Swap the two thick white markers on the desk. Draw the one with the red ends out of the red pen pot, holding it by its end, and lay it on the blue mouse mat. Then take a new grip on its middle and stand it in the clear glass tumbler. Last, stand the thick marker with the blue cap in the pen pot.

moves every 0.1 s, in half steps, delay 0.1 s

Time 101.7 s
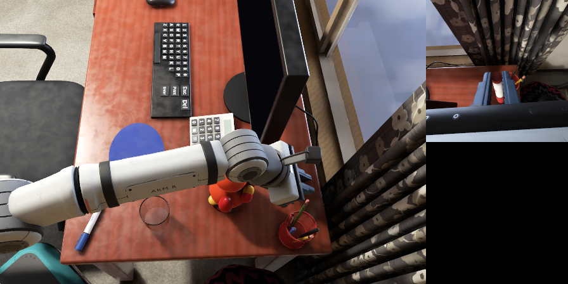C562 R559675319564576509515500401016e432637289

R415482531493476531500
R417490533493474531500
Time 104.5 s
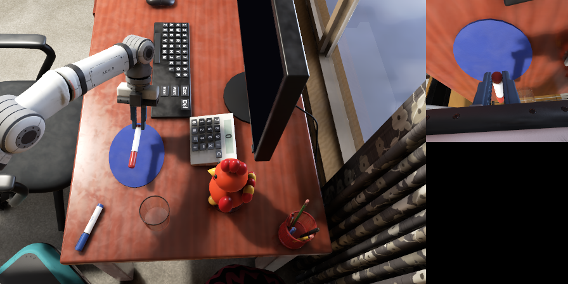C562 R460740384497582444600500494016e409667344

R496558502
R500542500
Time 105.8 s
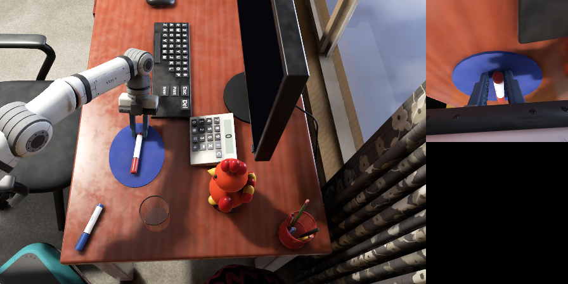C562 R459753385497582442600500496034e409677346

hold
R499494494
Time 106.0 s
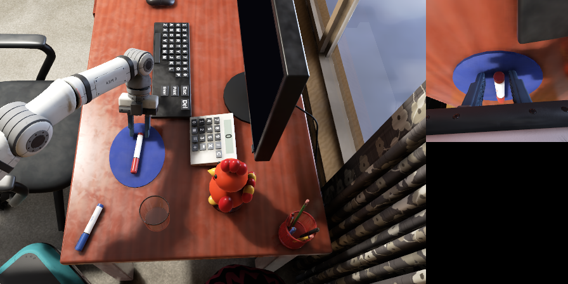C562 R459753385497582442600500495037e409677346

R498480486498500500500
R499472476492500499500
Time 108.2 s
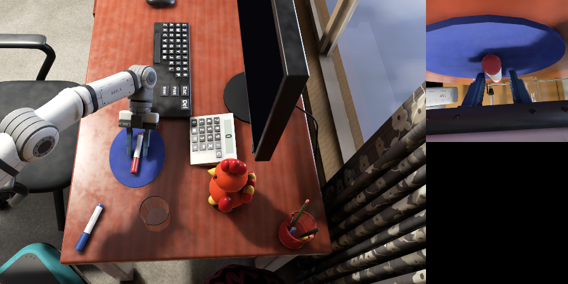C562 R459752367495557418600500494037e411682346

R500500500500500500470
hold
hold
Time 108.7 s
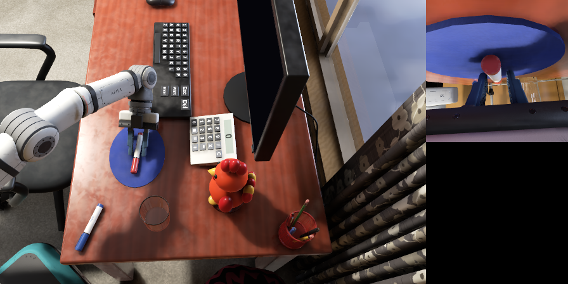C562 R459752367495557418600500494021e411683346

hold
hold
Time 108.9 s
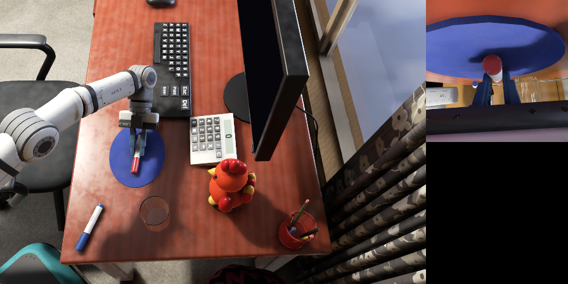C562 R459752367495557418600500494016e411683346

hold
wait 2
R500480498
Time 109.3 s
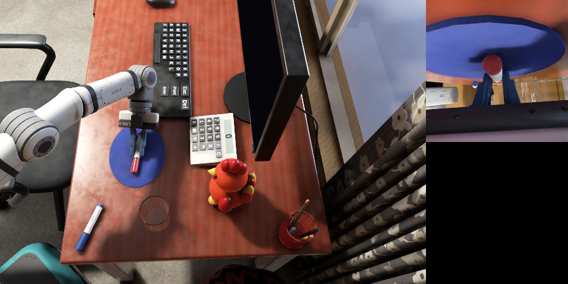C562 R459752367495557418600500494016e411683346

R502458496504500500500
R507438487514500500500
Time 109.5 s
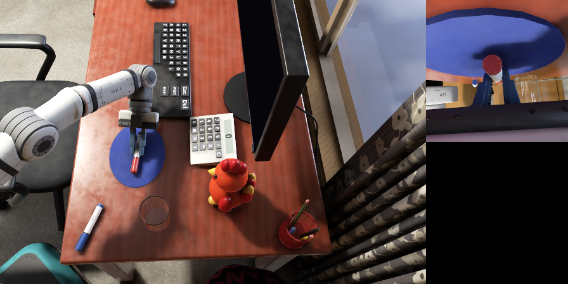C562 R460748367495558419600500494016e411678346

R511432475524500499500
R516436464532498499500
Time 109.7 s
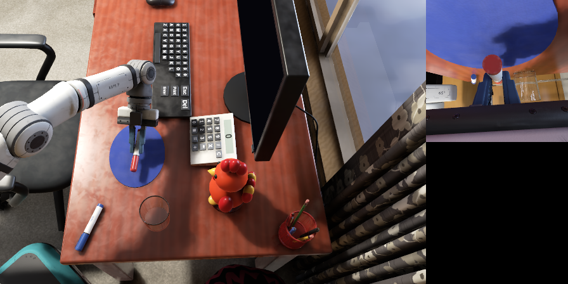C562 R460743366495562422600500494016e411673344

R518444458538498498500
R520450458540498498500
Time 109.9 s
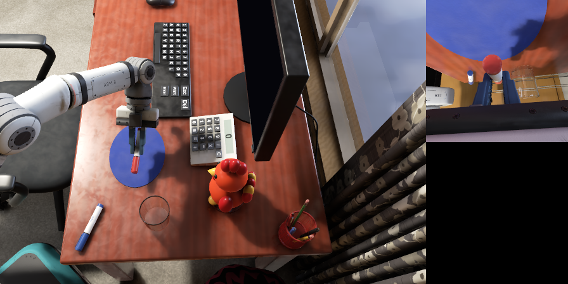C562 R462737362497571430600500495016e411659339

R520450458540498498500
R520450458540498498500
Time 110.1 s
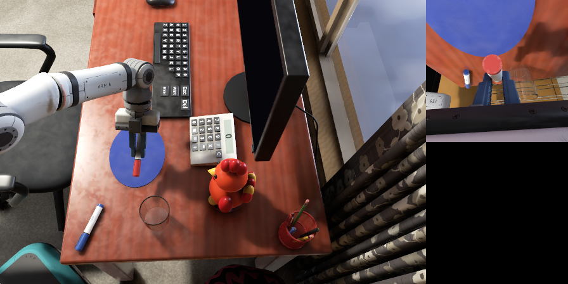C562 R464732357498581441600500496016e410646332

R520448460540498498500
R522448459540498498500
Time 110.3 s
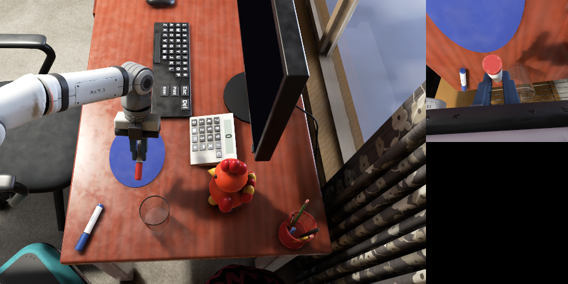C562 R467726352499590456600500497016e408630320

R520448460540498500500
R520446460540498500500
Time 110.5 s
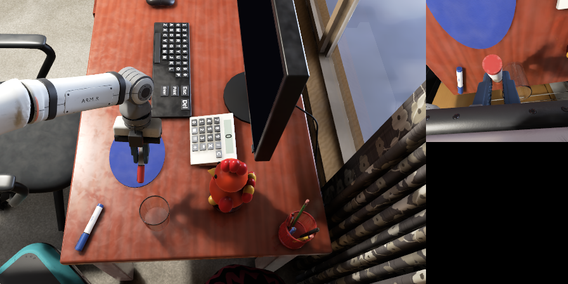C562 R468722349500594466600500498016e407626316

R520446460540498500500
R520450460540498498500
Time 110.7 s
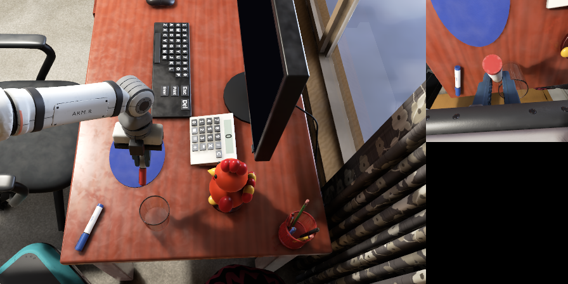C562 R470716345500598480600500498016e405619307

R520456460540498500500
R518464460540500500500
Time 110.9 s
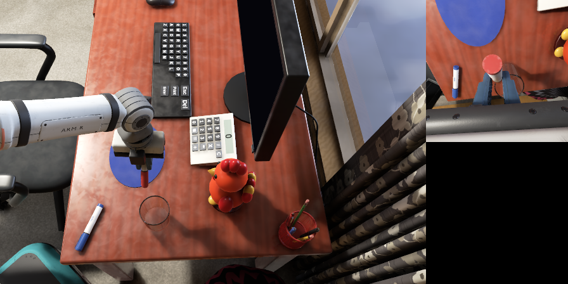C562 R473711339500600498600500499016e401612296

R518472462540500500500
R514484462540502498500
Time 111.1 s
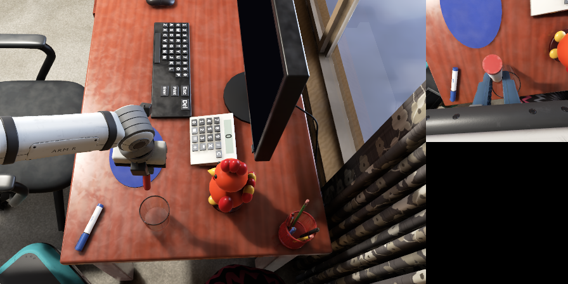C562 R475708335500599513600500499016e400609290

R514492462540502500500
R512504462540504500500
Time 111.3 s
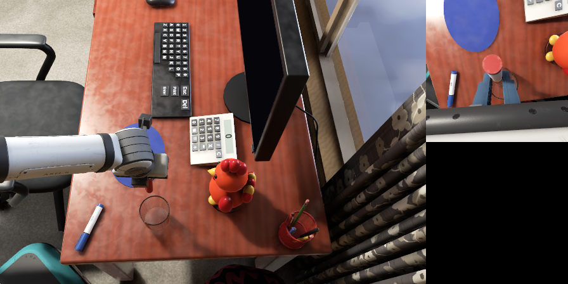C562 R476707332501596527600500498016e399607285

R512512464538504498500
R508522467536504498500
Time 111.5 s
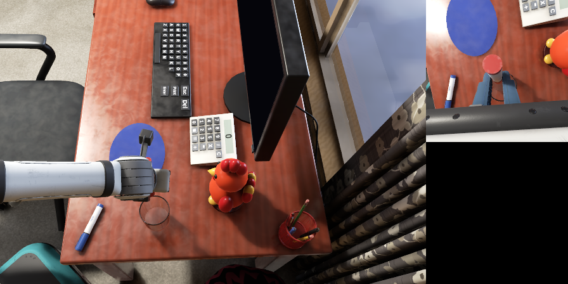C562 R477708329501593537600500497016e399607282

R507526471532504499500
R506524477524504499500
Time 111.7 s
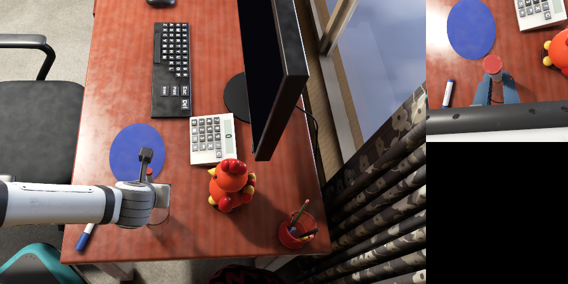C562 R478710325502587548600500496016e400607279

R504518485518502498500
R501510492
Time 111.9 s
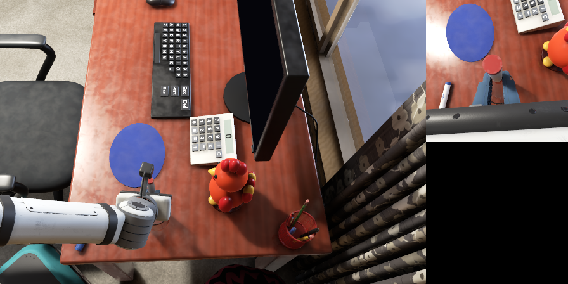C562 R478712323503583555600500494016e403608276

hold
hold
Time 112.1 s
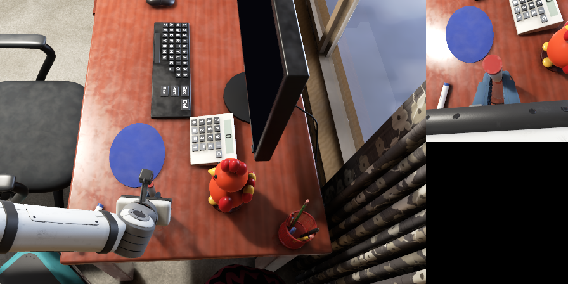C562 R479713323504582558600500494016e404608275

hold
R498518500
R498542498
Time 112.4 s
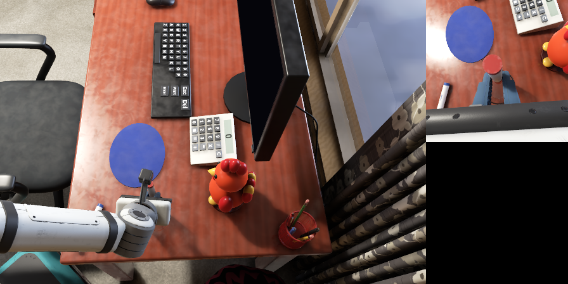C562 R478713323504582557600500494016e404608275

R498566498
R498576498
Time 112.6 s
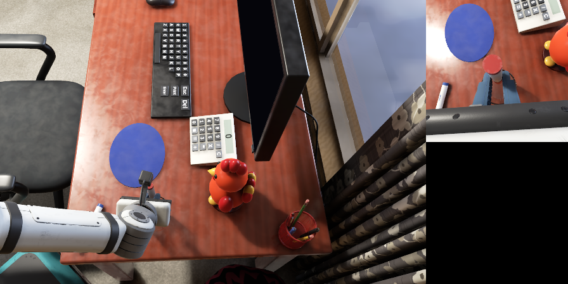C562 R478719323504582557600500494016e408611276

R498576500
R500566500
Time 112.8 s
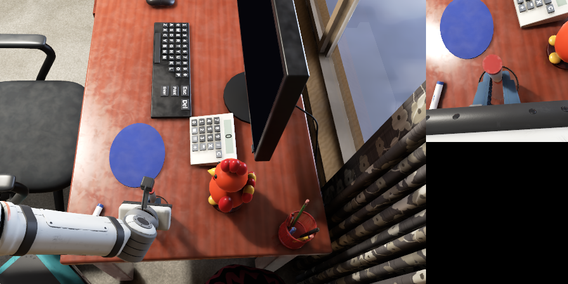C562 R478727322503582558600500494016e412614277

R500546498
R500530498500502500500
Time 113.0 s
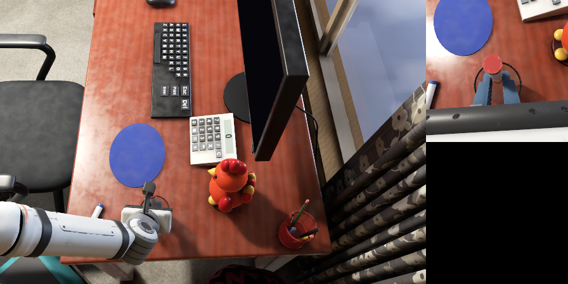C562 R478734323503582558600500494016e415616278

R500520500
R500516500
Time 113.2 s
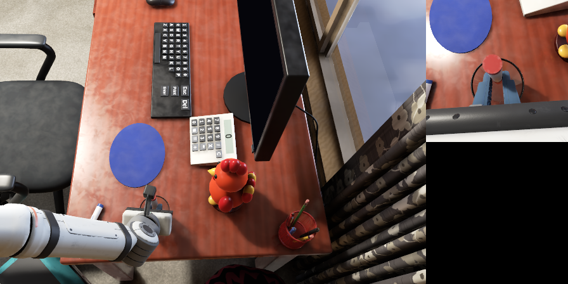C562 R478736322504582558600500494016e416617278

R498510500
R500504500500500500510
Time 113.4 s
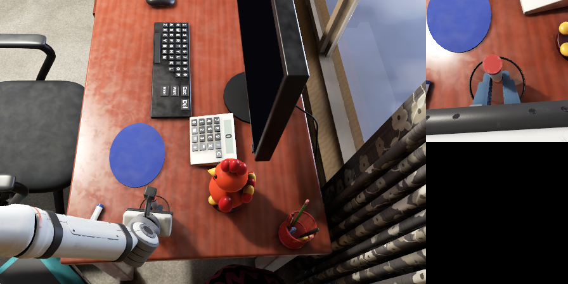C562 R478738322504582557600500494016e417618278

R500500500500500500508
hold
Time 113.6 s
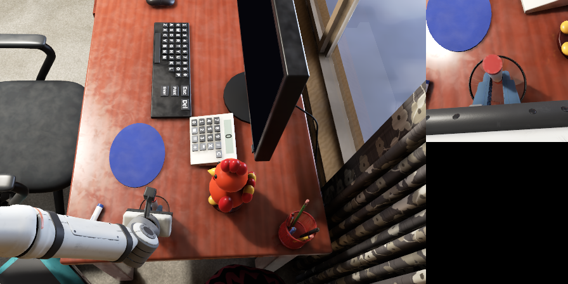C562 R478738323504582558600500494021e417618278

hold
hold
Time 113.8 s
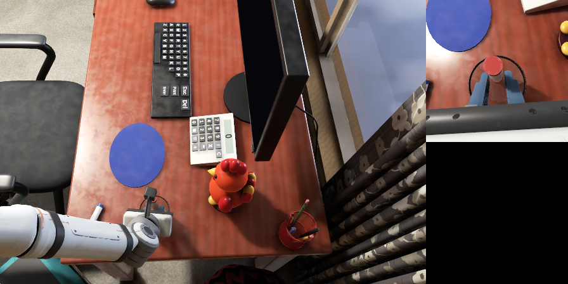C562 R478738322504582557600500494024e417618278

hold
hold
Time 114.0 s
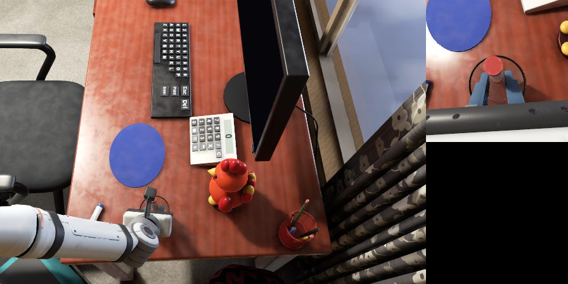C562 R478738322504582557600500494024e417618278

R499480490
R498462478
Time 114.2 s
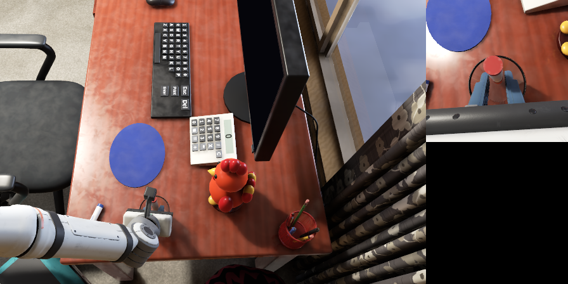C562 R478738322504582557600500494024e416617277

R496442466
R498430462
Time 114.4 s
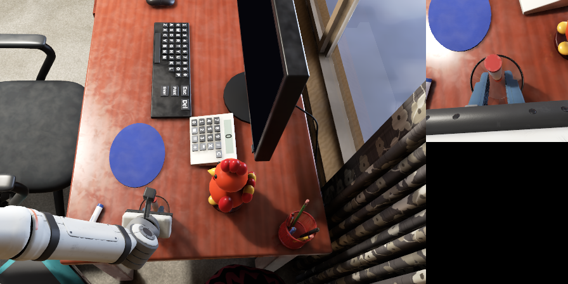C562 R477733320504582558600500494024e413614275

R498416460
R494414464496500500513
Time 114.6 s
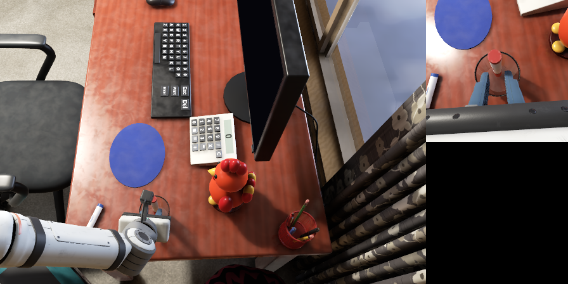C562 R477725315504582558600500493024e408611273

R483442476482500502500
R475476491468500503500
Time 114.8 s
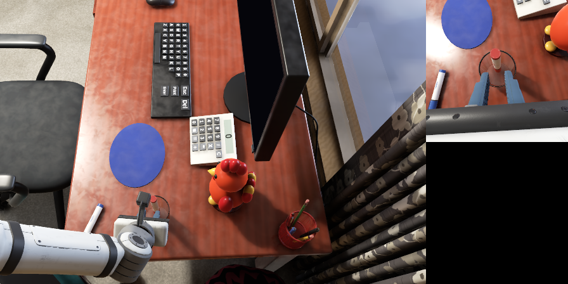C562 R477717312504583556600500493026e402607272

R470502501460502504500
R470510501460502502500
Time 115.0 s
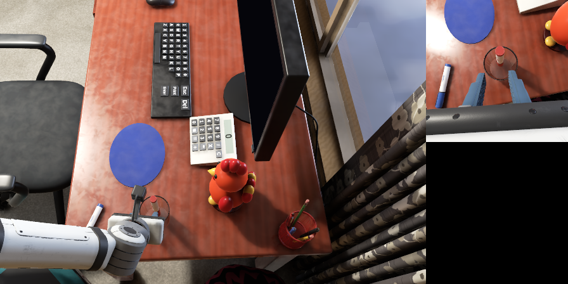C562 R474715311503589545600500493037e399605274

R468512501460502502500
R468512503460502504500
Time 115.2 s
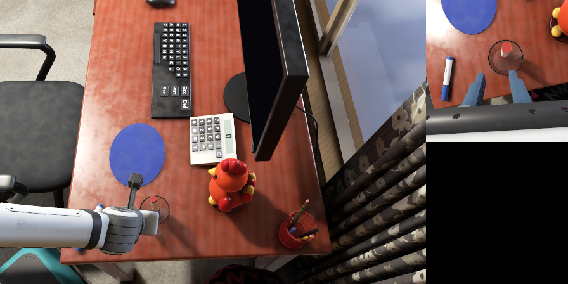C562 R471716311503594535600500492037e397605275

R466514506460504504500
R465518508460506504500
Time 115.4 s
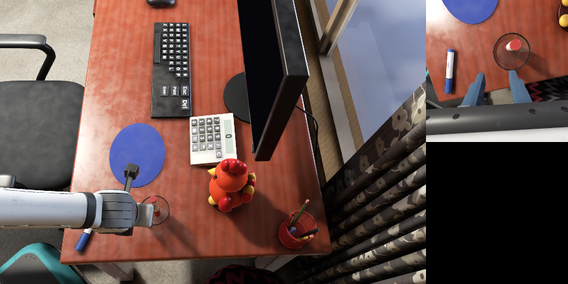C562 R468717312502598521600500492037e395604278

R463520510460506504500
R461524512460506506500
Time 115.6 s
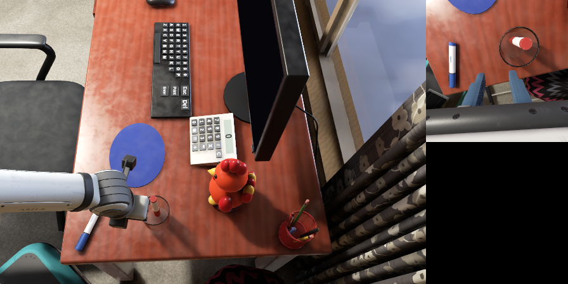C562 R463720312501600503599500489037e394605284

R460530516460508506500
R456534521460510506500
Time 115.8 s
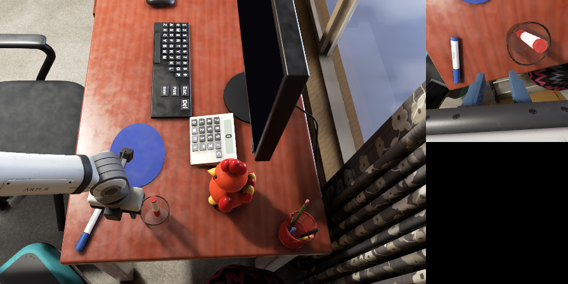C562 R460722314499599489599500487037e396606289

R452536525460512506500
R451540528463512508500
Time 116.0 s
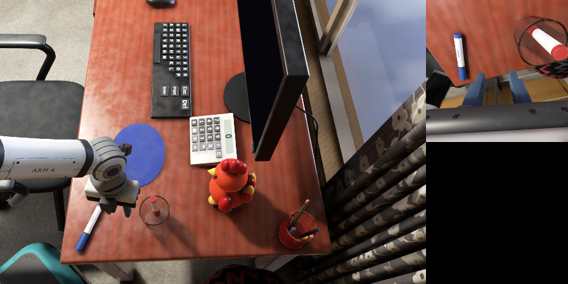C562 R456725316497598479599500485037e396608292

R449546532463512508500
R447548534465514510500
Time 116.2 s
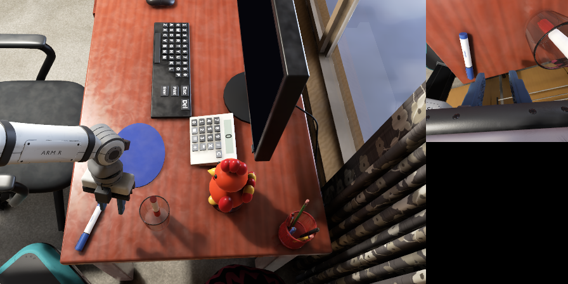C562 R450730319492593463598500479037e400614302

R447546534467514510500
R453542531471512509500
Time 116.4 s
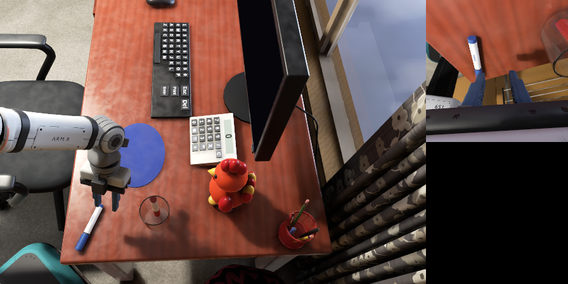C562 R444735323487587452597500474037e402619310

R464532524479510506500
R476522517487508505500
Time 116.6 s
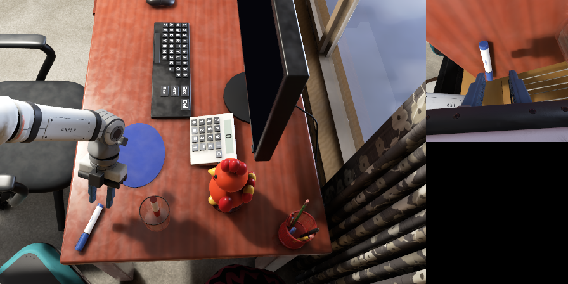C562 R440739326483581444596500471037e404624316

R487510507492504503500
hold
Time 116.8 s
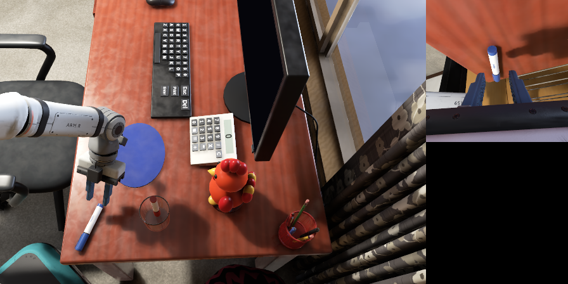C562 R438741327481579441595500469037e404626317

hold
hold
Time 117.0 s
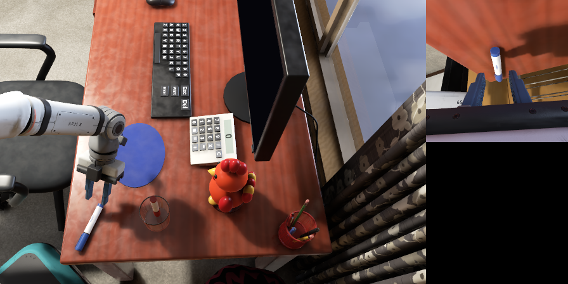C562 R437741328480578440595499468037e405626318

hold
R500518500
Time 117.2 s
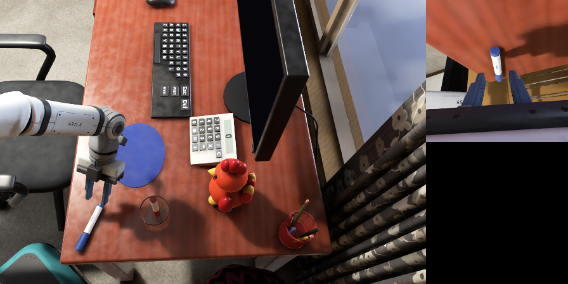C562 R438741327480578440595499468037e405626318

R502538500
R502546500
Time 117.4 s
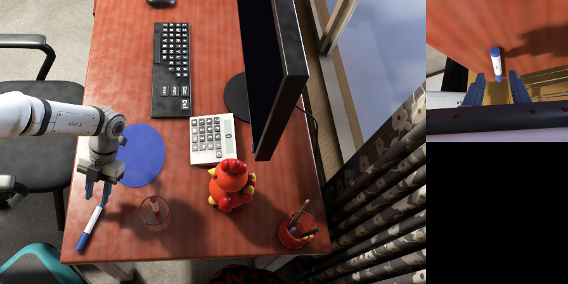C562 R438742327480578440595499468037e405627319

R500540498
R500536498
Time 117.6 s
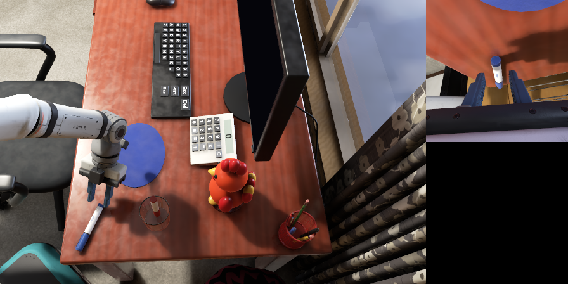C562 R438747327480578440595500468037e407630320

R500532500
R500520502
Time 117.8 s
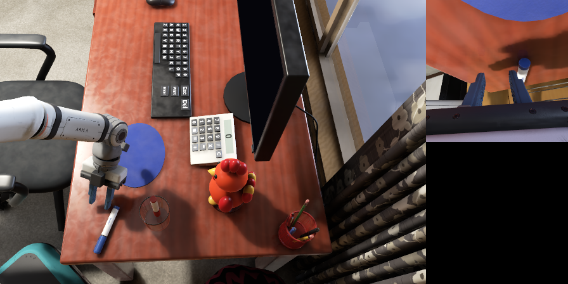C562 R438752327480578440595500468037e409633322

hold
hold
